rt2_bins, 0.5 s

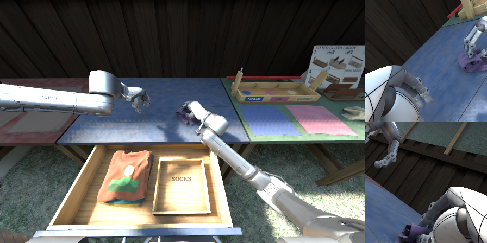R 672 -11 840, 55 45 -70, 59 38 71, 6, tips 17 41 134, 25 63 135, 7 63 136, -11 61 131. L 622 201 908, 10 -4 -99, -93 36 -10, 35, tips 14 -25 135, 25 -76 136, 6 -76 135, -12 -77 132. Base. Head 0 45. Camera 136 1 1301, 70 0 -71, 0 -100 0

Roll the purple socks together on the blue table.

0 125 126 127 108 156 129 192 127 121 128 128 134 128 128 134 128 128 134 128 128 128 128 128 128 128 168 128 128 128 128 128 128 128 128 128 128 128 128 128 128 128 128 128
